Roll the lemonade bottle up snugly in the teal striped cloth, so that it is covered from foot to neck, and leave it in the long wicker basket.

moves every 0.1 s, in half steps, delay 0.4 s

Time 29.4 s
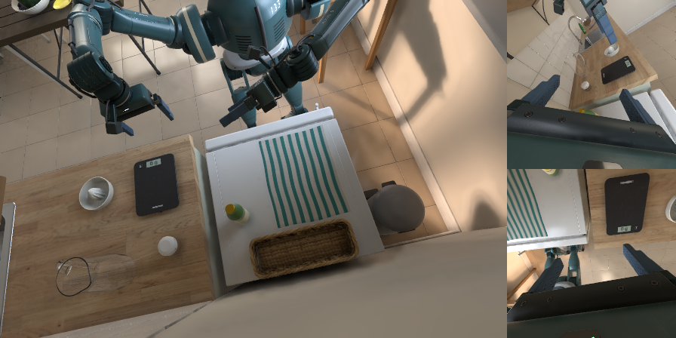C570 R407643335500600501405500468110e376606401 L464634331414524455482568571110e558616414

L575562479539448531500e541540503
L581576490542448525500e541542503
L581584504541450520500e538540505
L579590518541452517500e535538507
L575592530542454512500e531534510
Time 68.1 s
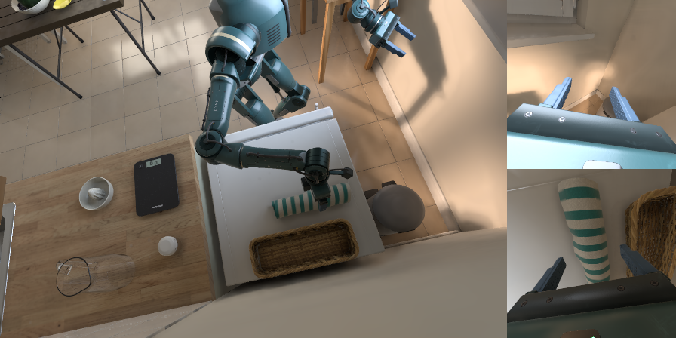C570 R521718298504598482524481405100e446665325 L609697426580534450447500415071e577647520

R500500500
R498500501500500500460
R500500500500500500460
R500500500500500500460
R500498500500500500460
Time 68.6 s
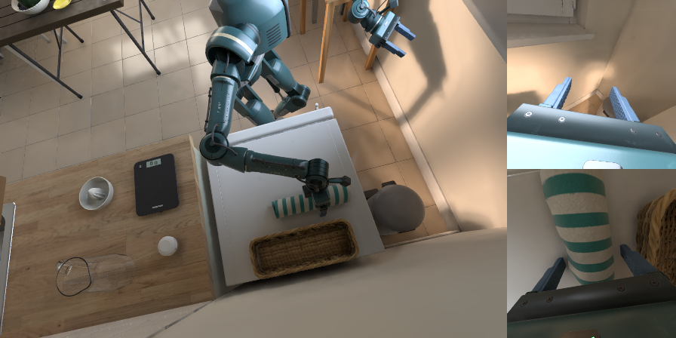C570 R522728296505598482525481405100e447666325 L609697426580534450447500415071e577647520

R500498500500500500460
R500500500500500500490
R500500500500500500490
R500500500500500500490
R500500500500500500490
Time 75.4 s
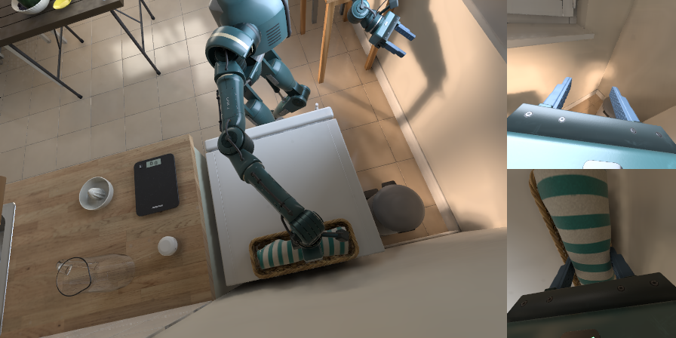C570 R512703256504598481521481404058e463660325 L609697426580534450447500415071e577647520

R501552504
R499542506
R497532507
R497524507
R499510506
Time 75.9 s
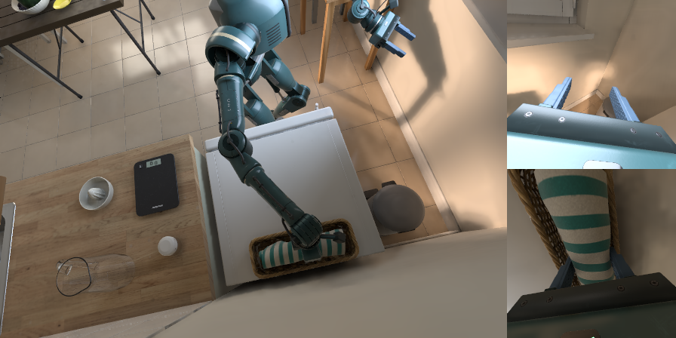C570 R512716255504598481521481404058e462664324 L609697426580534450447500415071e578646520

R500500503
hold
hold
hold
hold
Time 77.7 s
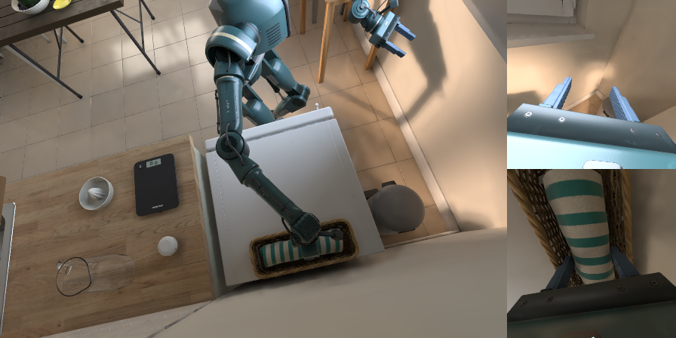C570 R511720258504598481521481404067e459666324 L609697426580534450447500415071e578646520

R469434553
R460444558500502500500
R458448562
R456450563503502500500
R456450563
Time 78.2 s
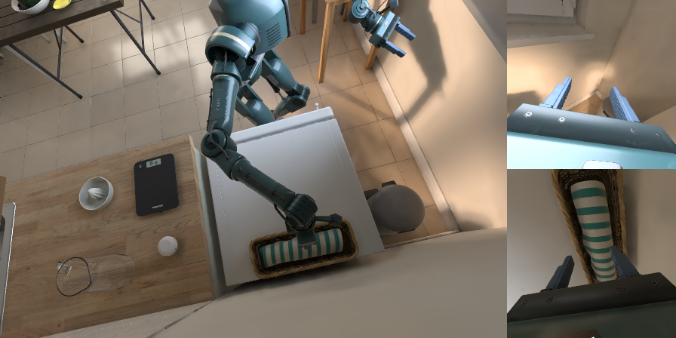C570 R507700269504598481520481404067e447661325 L609697426580534450447500415071e578647520

R467464547
R485486520
hold
R502502499
hold
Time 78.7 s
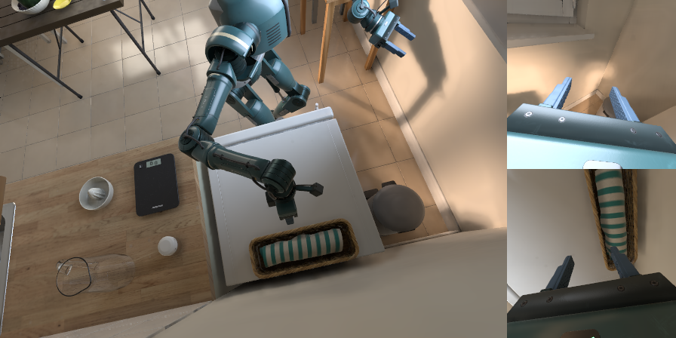C570 R496686284504598481519480404067e432660328 L609697426580534450447500415071e578647520

hold
hold
hold
hold
hold
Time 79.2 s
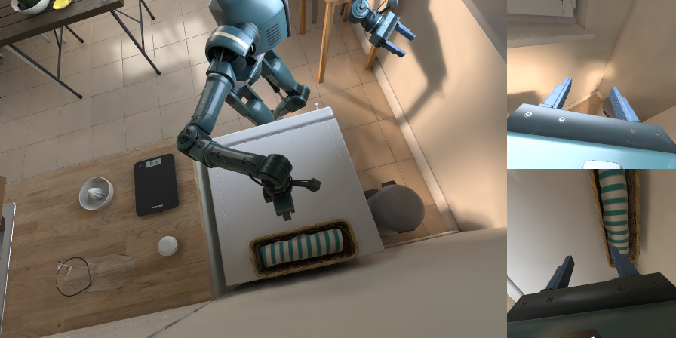C570 R495686285504598482519481404067e432660328 L609697426580534450447500415071e578646520

hold
hold
hold
hold
hold
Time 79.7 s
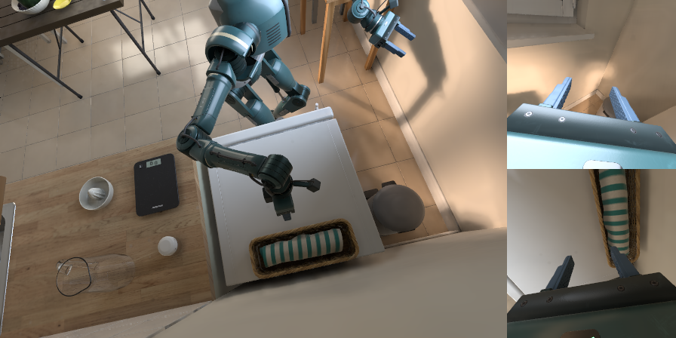C570 R495686285504598482519481404067e432660328 L609697426580534450447500415071e578646520

done
